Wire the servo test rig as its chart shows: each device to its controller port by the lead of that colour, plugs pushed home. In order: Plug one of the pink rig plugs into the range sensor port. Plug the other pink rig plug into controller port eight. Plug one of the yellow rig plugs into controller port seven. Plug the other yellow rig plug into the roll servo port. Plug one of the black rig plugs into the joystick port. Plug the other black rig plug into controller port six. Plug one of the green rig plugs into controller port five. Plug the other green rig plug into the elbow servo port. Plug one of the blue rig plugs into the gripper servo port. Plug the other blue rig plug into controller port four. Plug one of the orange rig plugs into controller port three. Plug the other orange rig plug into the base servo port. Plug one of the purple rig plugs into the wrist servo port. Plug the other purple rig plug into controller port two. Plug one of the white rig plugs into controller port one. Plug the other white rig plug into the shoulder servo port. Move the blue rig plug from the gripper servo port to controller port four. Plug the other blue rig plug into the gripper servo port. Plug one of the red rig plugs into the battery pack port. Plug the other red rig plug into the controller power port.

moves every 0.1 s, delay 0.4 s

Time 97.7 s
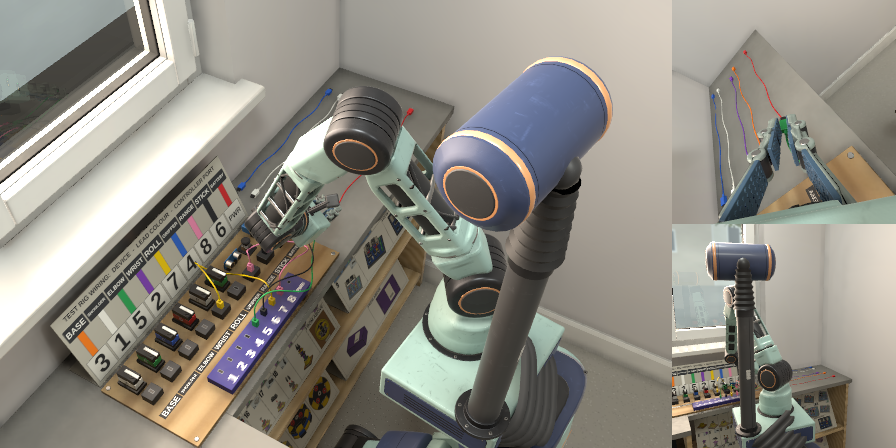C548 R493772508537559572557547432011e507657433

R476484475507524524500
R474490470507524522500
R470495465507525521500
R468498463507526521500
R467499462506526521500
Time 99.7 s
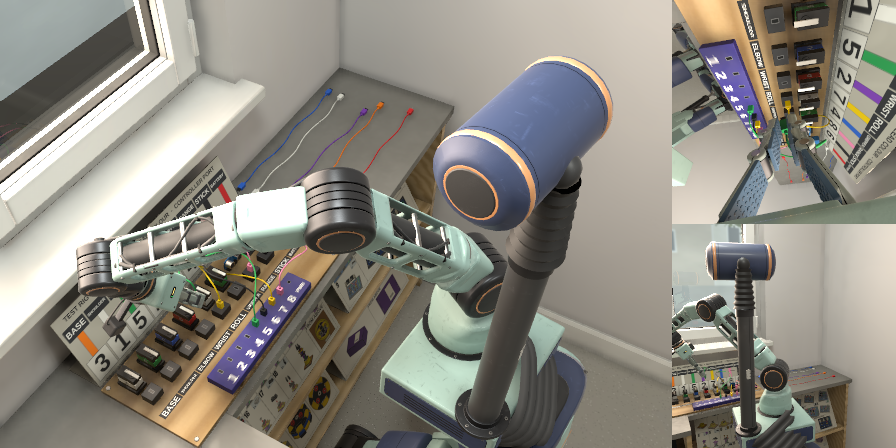C548 R432759437525586545410504543011e499668407

R496522496
R498513497
hold
hold
R499500500
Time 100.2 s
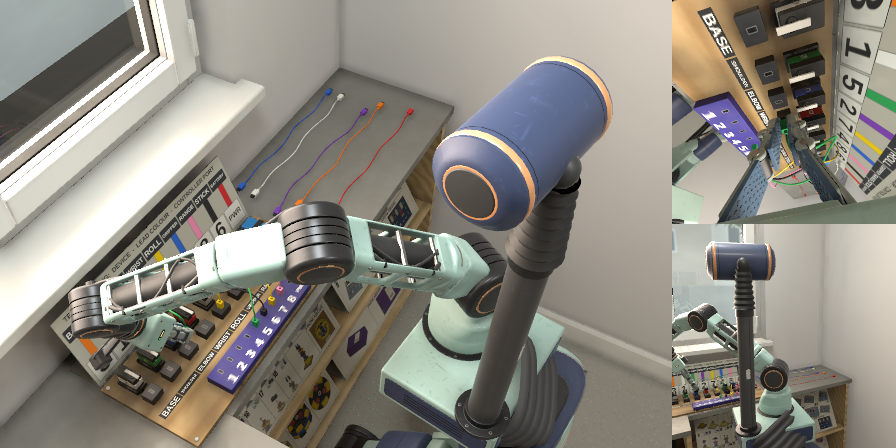C548 R426775431523586545413497549011e492678401

hold
R500501500
R500504498501500501500
R500507497502500501500
R500507498
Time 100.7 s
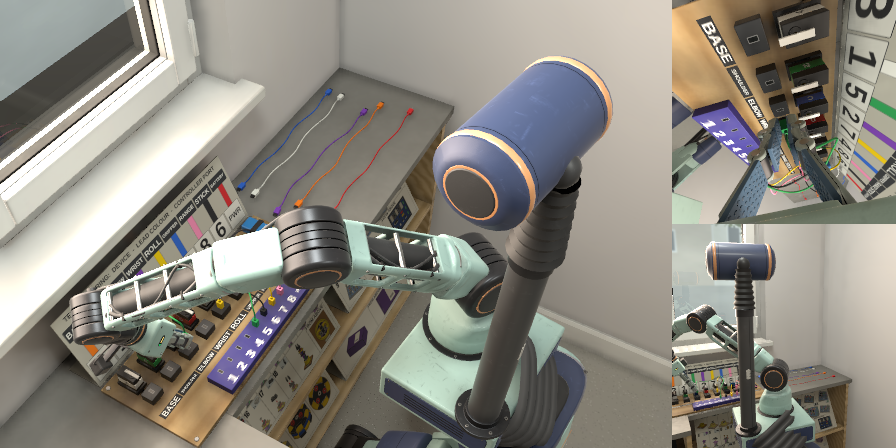C548 R426778430523587545413497549011e490679401

R500507500
R500508500
R500508500
R500507500
hold
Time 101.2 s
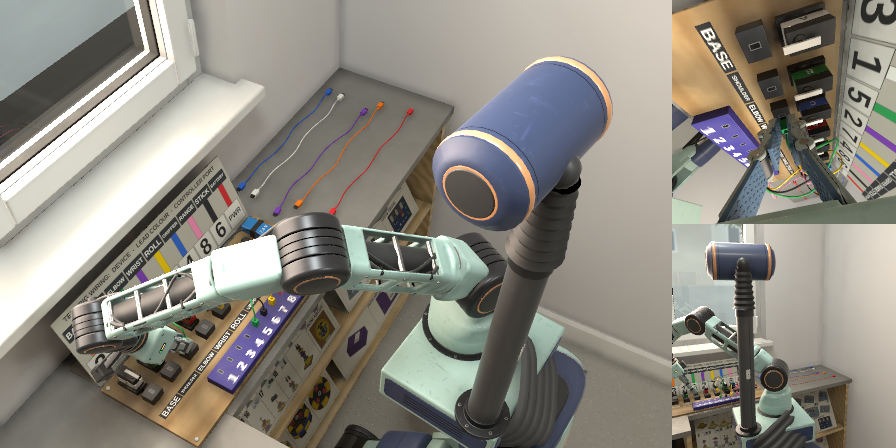C548 R426780429522586546413496549011e490681399

hold
hold
R500507501
R500509501
hold
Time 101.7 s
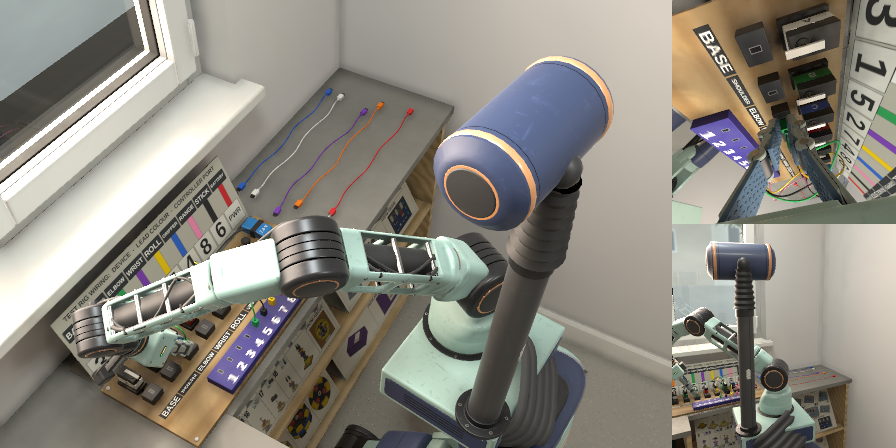C548 R426782429522586547413496549011e489682399

hold
R500503500
R499501500500499501510
R499501500500499501509
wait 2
R501499499
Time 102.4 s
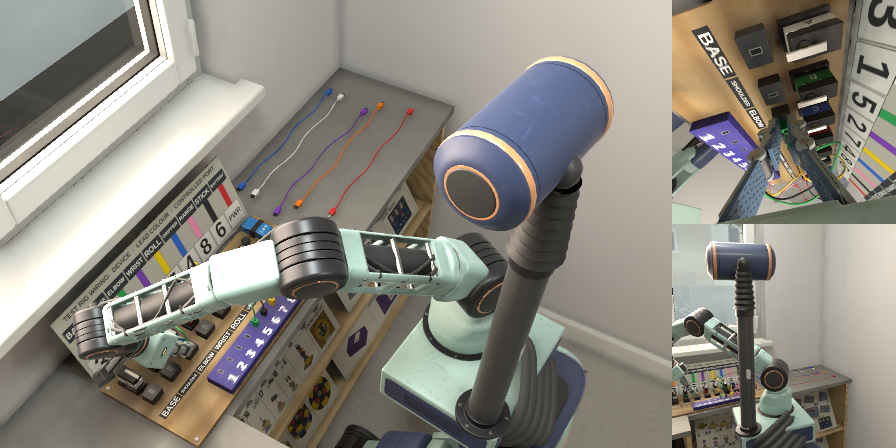C548 R426783429522586547413496549011e489682399

R501495499
R500489500
R500479501499500500500
R501470503499500501506
R503461509497501503500
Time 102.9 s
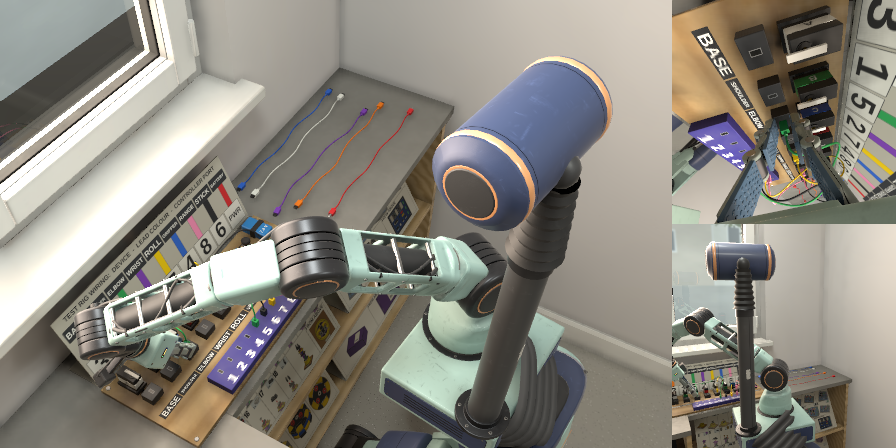C548 R426783429521586547413495548020e490682399

R505457516494501505500
R507459528491501508500
R511466538488502511500
R515477545486502513500
R518486549484502513500
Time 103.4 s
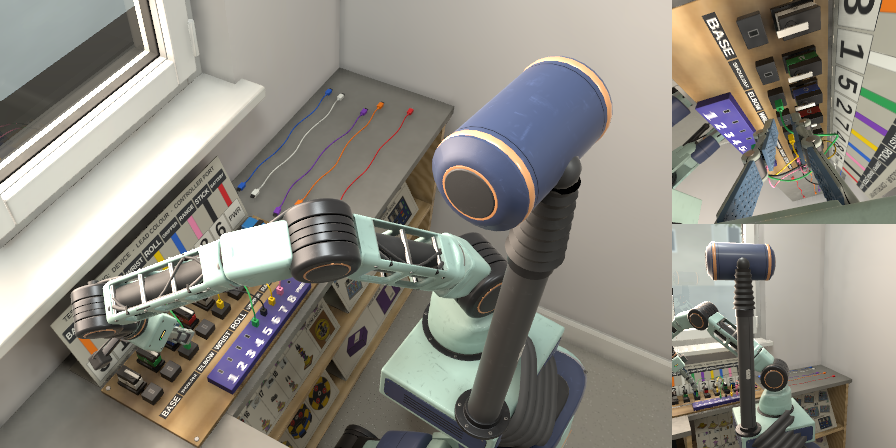C548 R426770430519587545413494549026e495674402

R520494552483502513500
R522498556483502513500
R523499555483502513500
R523499555483503514500
R524500557483503514500
